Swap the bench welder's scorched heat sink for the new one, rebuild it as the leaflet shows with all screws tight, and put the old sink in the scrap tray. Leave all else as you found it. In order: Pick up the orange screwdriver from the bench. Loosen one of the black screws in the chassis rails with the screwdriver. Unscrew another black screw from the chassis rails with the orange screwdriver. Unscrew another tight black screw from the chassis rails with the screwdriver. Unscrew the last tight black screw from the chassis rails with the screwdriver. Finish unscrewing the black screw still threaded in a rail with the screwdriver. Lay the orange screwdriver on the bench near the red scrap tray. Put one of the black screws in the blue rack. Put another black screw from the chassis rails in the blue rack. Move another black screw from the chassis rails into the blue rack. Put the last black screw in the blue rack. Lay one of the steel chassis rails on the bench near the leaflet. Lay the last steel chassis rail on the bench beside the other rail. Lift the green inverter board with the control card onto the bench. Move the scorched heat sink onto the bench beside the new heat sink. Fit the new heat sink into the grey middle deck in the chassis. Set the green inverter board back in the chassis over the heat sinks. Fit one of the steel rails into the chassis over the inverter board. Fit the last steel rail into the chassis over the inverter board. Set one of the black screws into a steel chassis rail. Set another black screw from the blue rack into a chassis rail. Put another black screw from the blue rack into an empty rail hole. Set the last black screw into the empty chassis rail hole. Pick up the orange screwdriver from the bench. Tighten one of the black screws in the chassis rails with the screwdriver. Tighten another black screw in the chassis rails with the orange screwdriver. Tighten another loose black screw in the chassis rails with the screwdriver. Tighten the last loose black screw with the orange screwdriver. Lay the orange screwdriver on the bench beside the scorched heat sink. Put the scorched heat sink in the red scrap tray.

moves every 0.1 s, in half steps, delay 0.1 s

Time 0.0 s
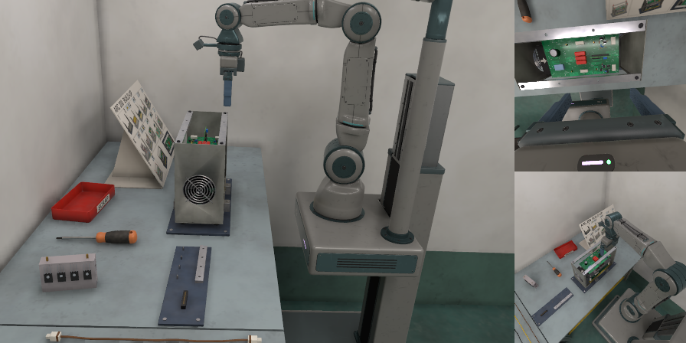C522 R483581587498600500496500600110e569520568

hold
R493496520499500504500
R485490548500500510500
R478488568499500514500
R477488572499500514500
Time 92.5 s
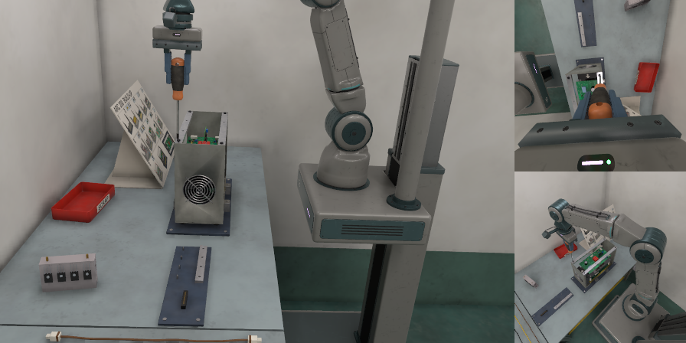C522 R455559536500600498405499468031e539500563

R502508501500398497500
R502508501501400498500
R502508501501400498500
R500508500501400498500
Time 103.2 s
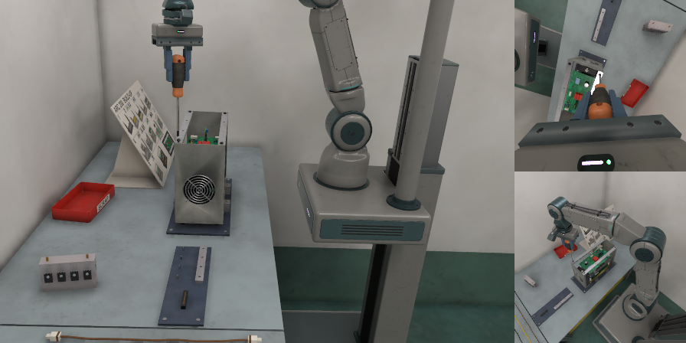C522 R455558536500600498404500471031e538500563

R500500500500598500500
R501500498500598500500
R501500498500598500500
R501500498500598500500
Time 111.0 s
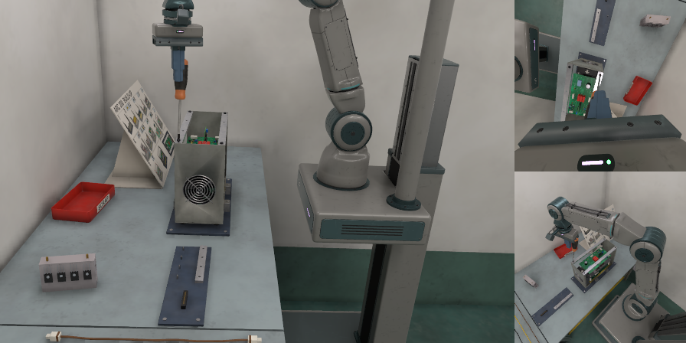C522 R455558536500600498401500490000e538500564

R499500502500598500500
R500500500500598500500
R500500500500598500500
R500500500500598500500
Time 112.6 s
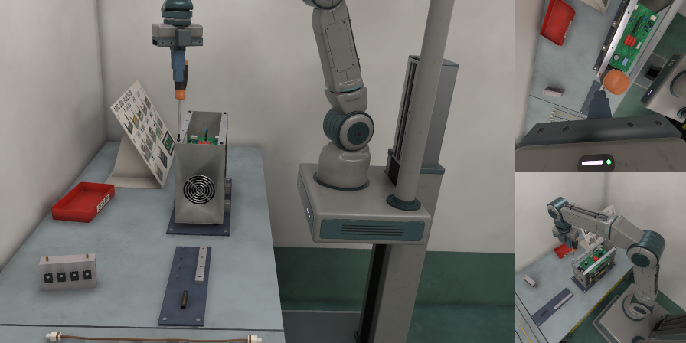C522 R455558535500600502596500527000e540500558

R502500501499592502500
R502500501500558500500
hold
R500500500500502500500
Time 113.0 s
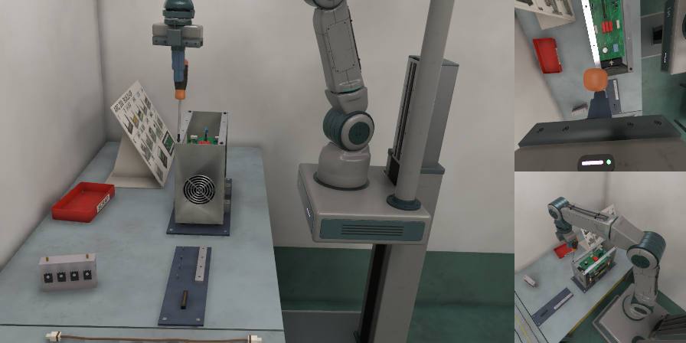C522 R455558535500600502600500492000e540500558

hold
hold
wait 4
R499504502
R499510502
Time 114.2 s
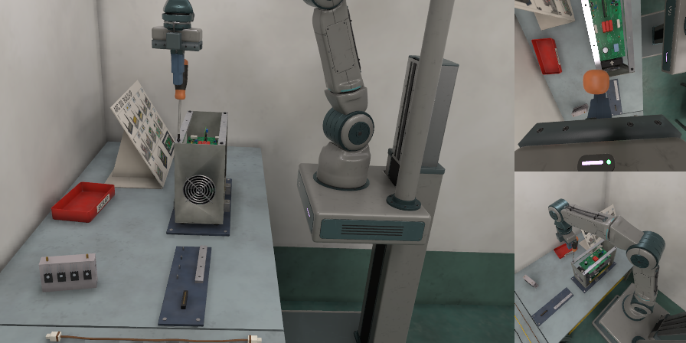C522 R454560536500600502600500492000e540500558

R500504500500482500500
R500502500500462500500
R502498501500454500500
R502496501500450500500
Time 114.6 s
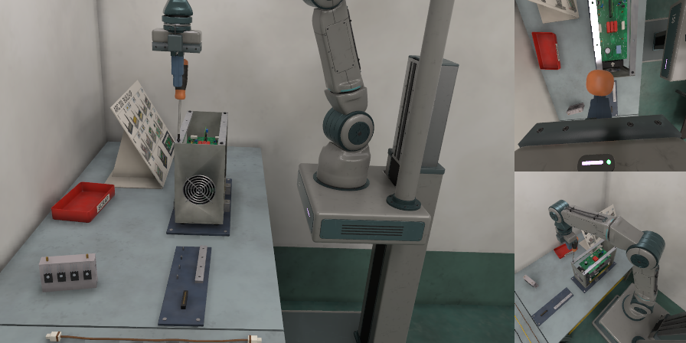C522 R455561536500600502599500511000e540500558

R500498500500432500500
R500500500500412500500
R500500500500404500500
R500498500500402500500
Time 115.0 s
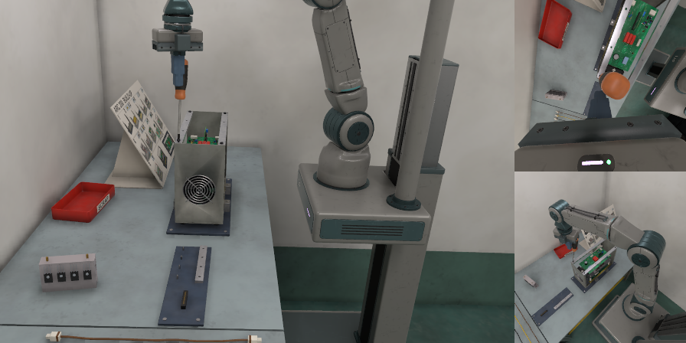C522 R455561536499600502578500562000e540500559

R501498498500402500500
R501500498500402500500
R501502498500400500500
R500502500500400500500
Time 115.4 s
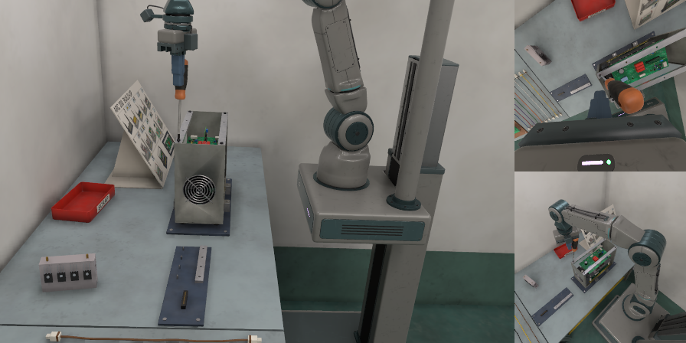C522 R455560535498600500516500599000e540500561

R500500500500402500500
R500500500500402500500
R500500500500400500500
R500500500500400500500
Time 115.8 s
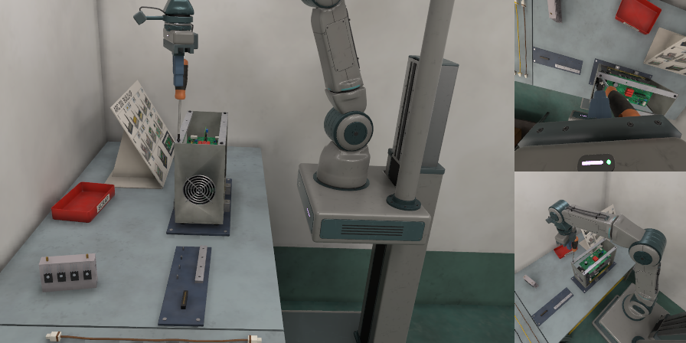C522 R455561536498600499444500583000e539500562

R500500500500402500500
R500500500500402500500
R500500503502400501500
R500500503502400501500
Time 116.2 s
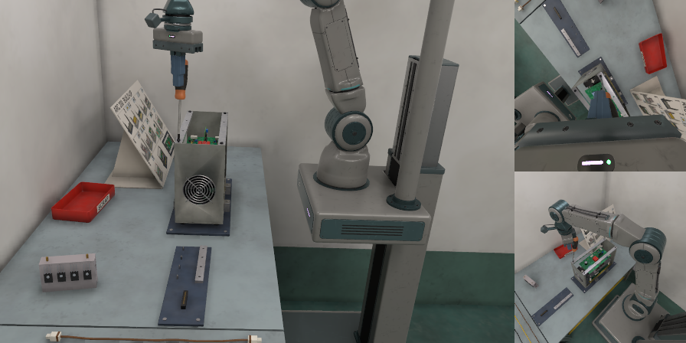C522 R455561536500600498403500523000e539500563

R500500500500402500500
R500500500500402500500
R500500500500402500500
R501498498500400500500
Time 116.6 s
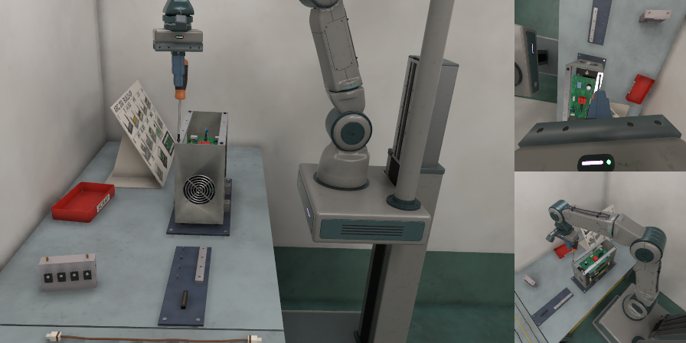C522 R455561536501600498413500451000e538500564

R500500500500400500500
R499500502500402500500
R500500500500402500500
R500500500500408500500
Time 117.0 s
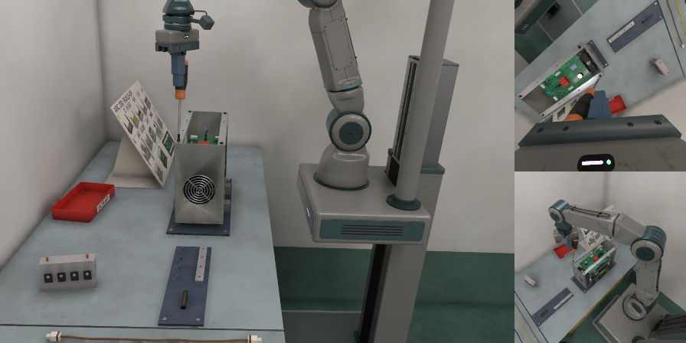C522 R455561536502600499470500405000e538500566

R500500500500442500500
R500500500500480500500
hold
hold
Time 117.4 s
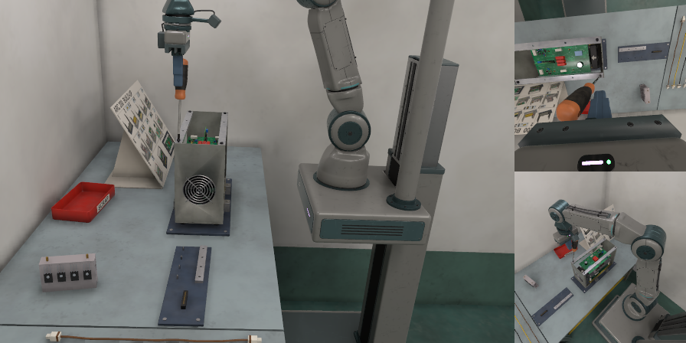C522 R454561536502600500504500400000e537500566

hold
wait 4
R502482501
R503464502
R502454501
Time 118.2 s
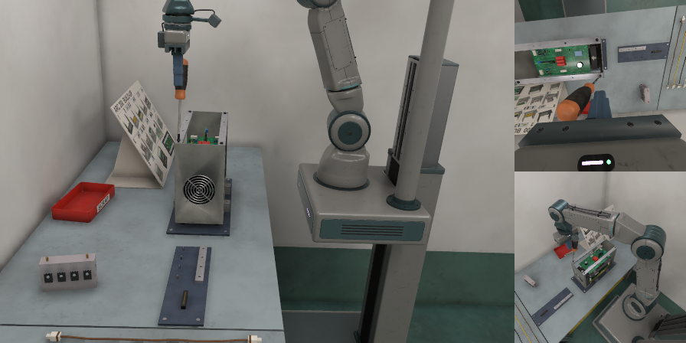C522 R455558536502600500504500400000e538500566

R498454499
R498456496
R500456497
R501454498
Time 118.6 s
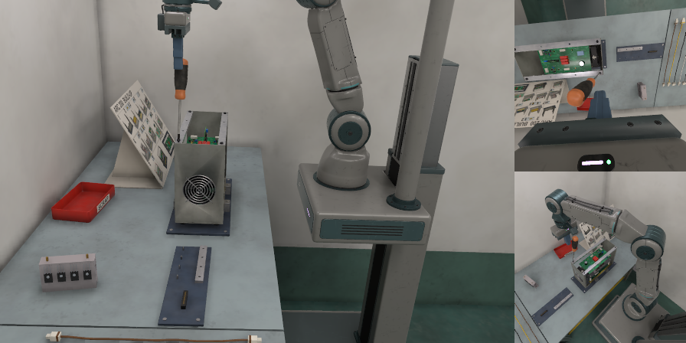C522 R455548535502600500504500400000e537501566

R500458500500506500514
R499474502500540500500
R500492503500578500525
R499500502500596500500
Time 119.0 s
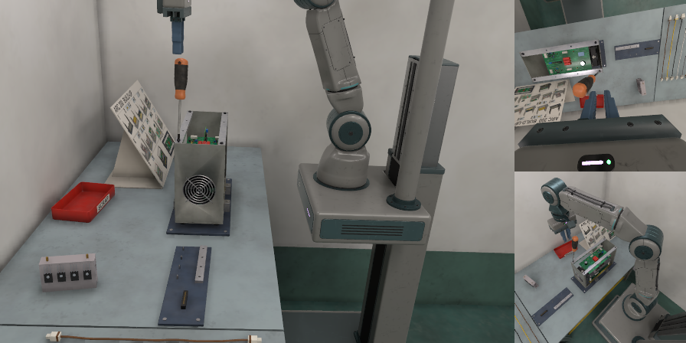C522 R455541536502600500474500403028e536501565

R499502502500598500513
R500500500500598500500
R500500500500598500514
R500498500500598500500
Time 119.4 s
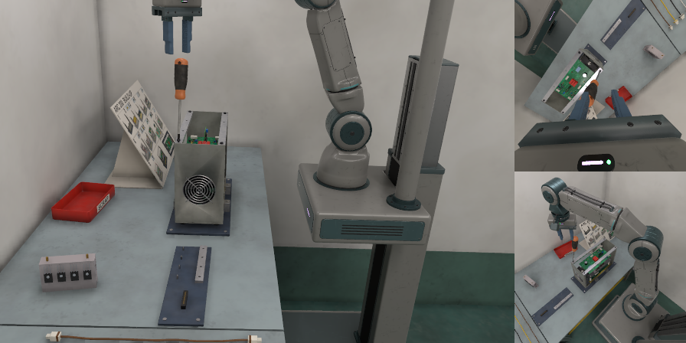C522 R455541536501600499421500438054e536501564

R500498503498592499500
R502500514494568498500
R504502525487540498500
R504500532484526498500
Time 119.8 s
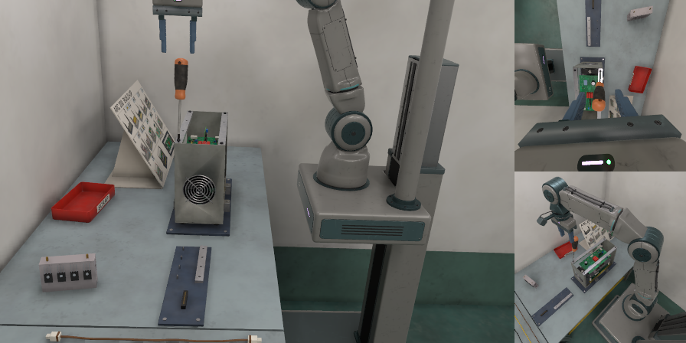C522 R455541538500600495400500492055e538500564

R502498531484524498505
R502500528486524499500
R502500528486522499497
R500498530485522497500
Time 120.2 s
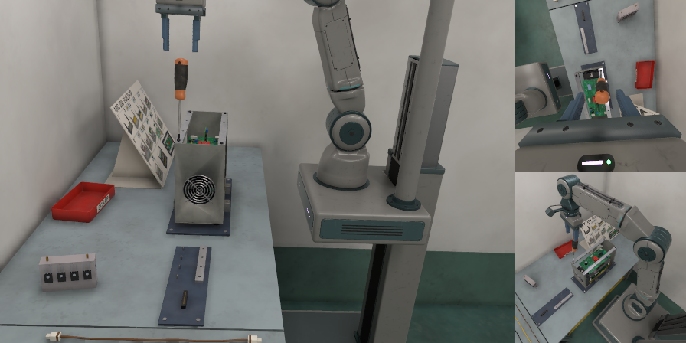C522 R456541544499599483401501511060e542499567

R497498528485522497500
R498512513491514499500
R502526501
R501532491
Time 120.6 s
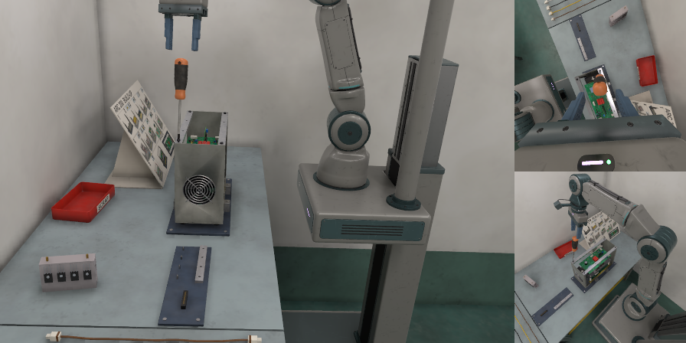C522 R456543549498597475403504523057e543498568

R499532492
R500532493
R500530493
R500530493
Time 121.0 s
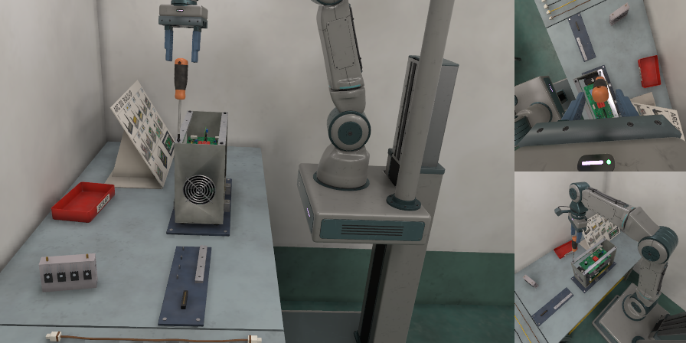C522 R456550547498597475403504523057e544498568

R501528496
R502518497
hold
hold
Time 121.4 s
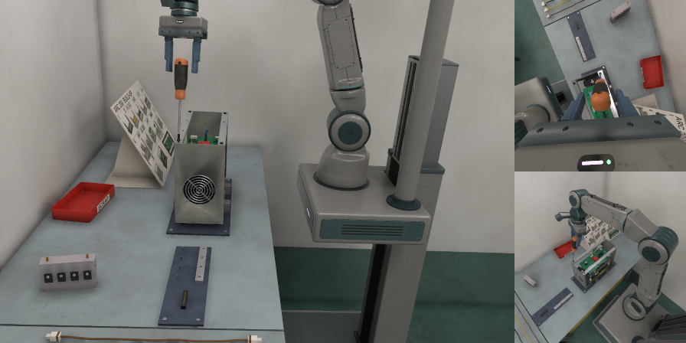C522 R456555546498597475403504523057e544498568

hold
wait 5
R500506500499498502497
R498514499499494502493
R497520498500492503500
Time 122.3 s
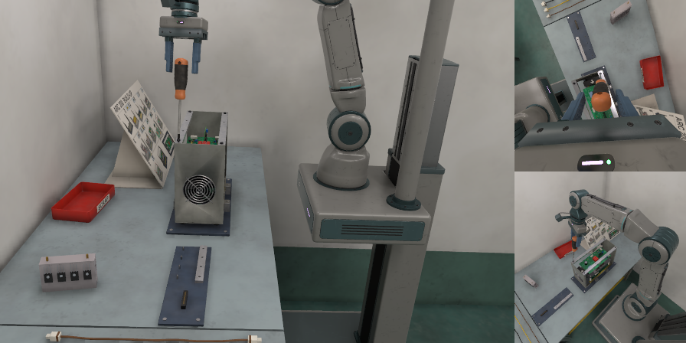C522 R456555546498597475402504522050e544498568

R495522496502492501496
R498520496502492501500
R498518496499494502500
R500510497499496502500
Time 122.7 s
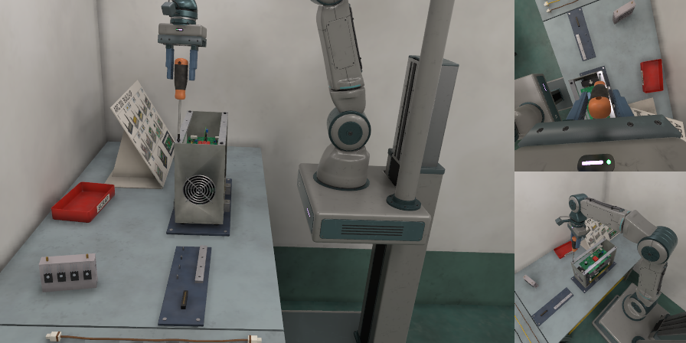C522 R455560545498597475401502516046e543499568

hold
hold
R500500500500500500496
hold
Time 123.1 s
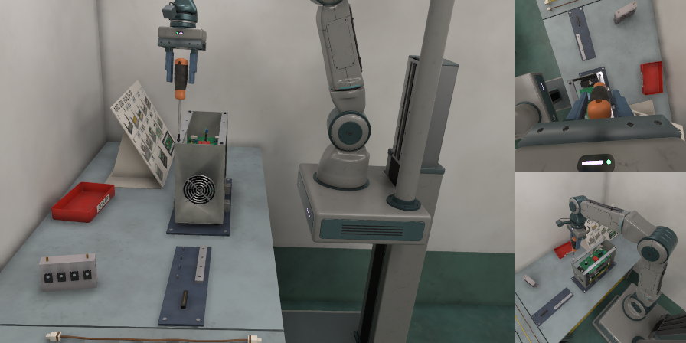C522 R455561545498597475401502514044e543499568

R500500500500500500496
hold
R500500500500500500496
hold
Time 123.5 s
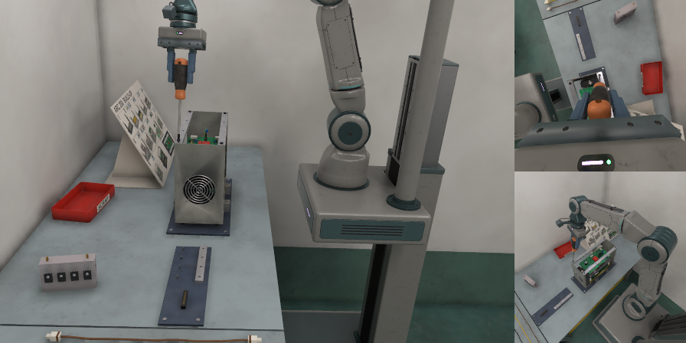C522 R455561545498597475401502514034e543499568

R500500500500500500496
hold
R500500500500500500496
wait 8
R499498494504500501490
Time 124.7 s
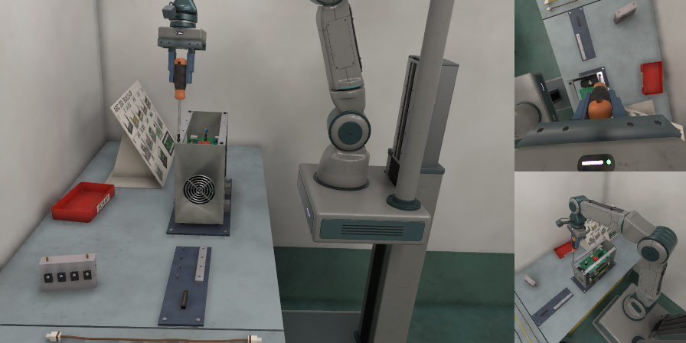C522 R455561545498597475401502514032e543499568

R499496487510500500500
R499496484510500500500
R499496487508500499500
R501496488507500500500
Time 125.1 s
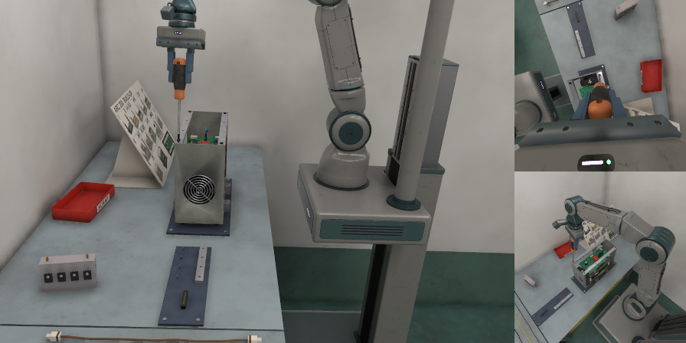C522 R455560542499598482401501514032e542499566

R501496486508500499500
R501496486510500500500
R499500487508500499500
R501500488508500499500
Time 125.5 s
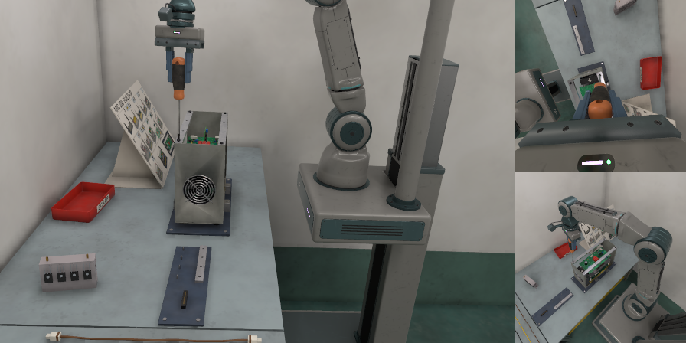C522 R455560539499600490401500515031e541499565

R499498487508500499500
R501498486508500499500
R499500487508500499500
R500500493
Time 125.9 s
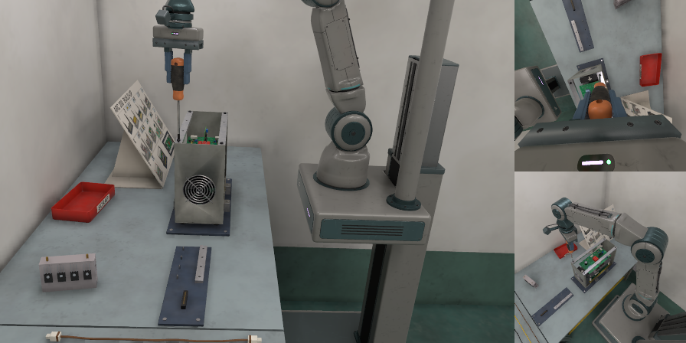C522 R455559537499600497401500515031e539500563

R501500496500500500500
R501500498
hold
hold
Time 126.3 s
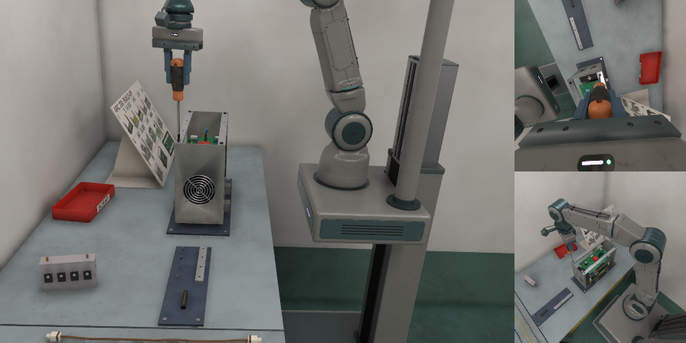C522 R455559536499600499401499515031e539500563

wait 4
R501496498
R501492498
R501488498
R500486503
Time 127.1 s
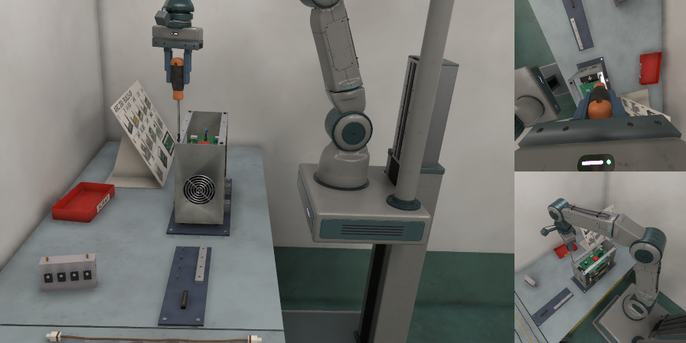C522 R455558536499600498401500515031e539500563

R500486503
R499488502
R499488502
R500488500
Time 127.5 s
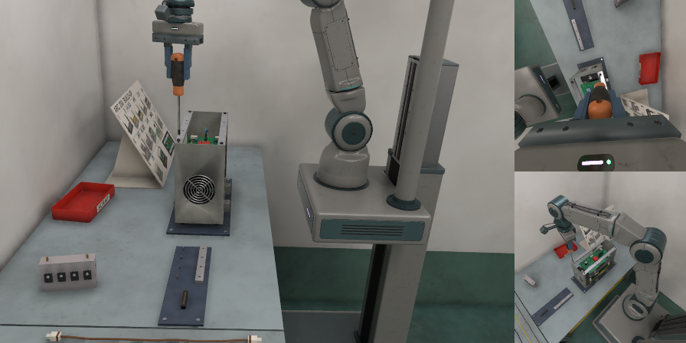C522 R455556536499600498401500515031e539500563

R500492500
R500496500
hold
hold
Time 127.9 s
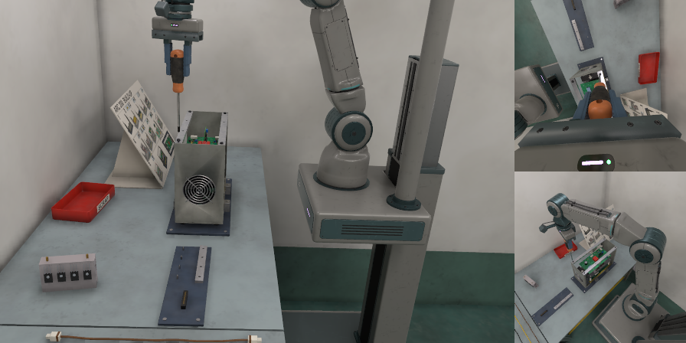C522 R455554536499600498401500515031e539500563

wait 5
R500508500
R497516500
R497520500
R499520502
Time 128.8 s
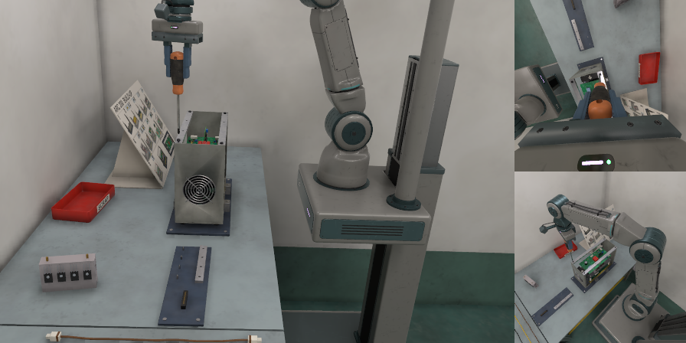C522 R455557536500600498401500515031e538500563

R499514502
R500510500
R500510500
R500510500
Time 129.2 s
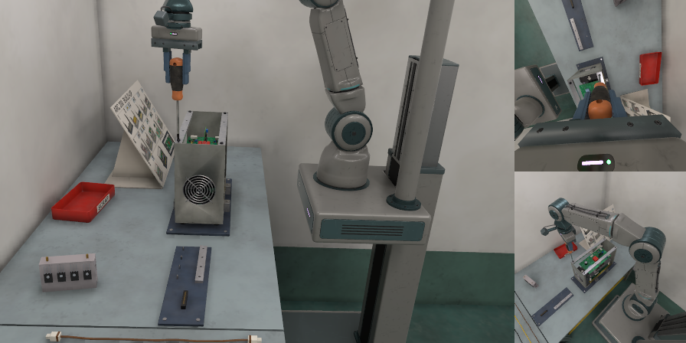C522 R455560536500600498401500515031e538500563

hold
hold
hold
R500506500500488500500
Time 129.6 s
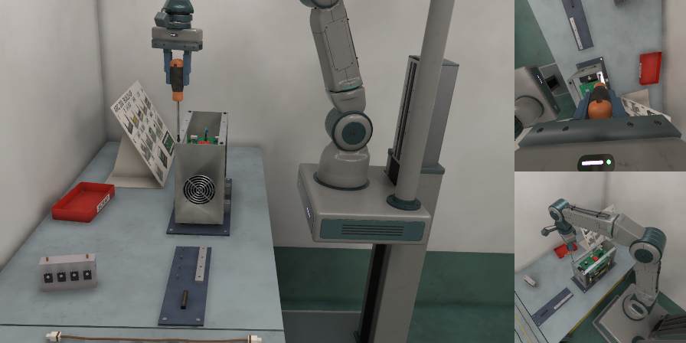C522 R455560536499600498401500515031e538500563

R500506500500478500500
R500506500500472500500
R498506499500474500500
R498506499500484500500
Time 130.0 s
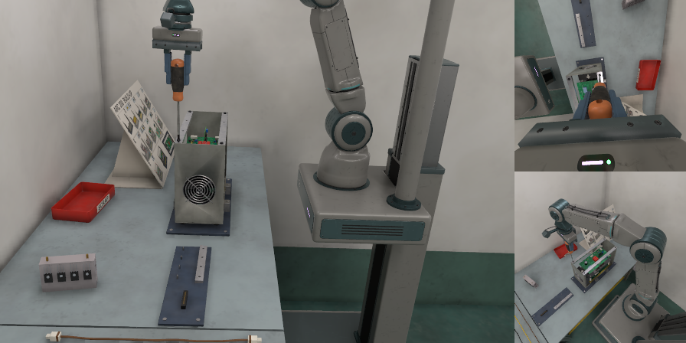C522 R455560536500600498400500498032e538500563

hold
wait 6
R498504499500498500500
R500502500500504500500
R500500500500508500500
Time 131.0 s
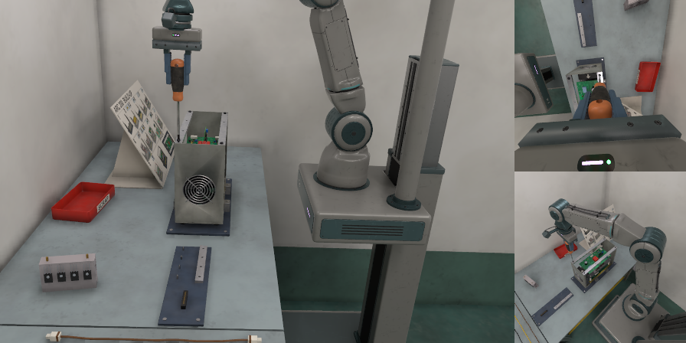C522 R455560536500600498400500499031e538500563

R500500500500510500500
R500500500500508500500
hold
hold
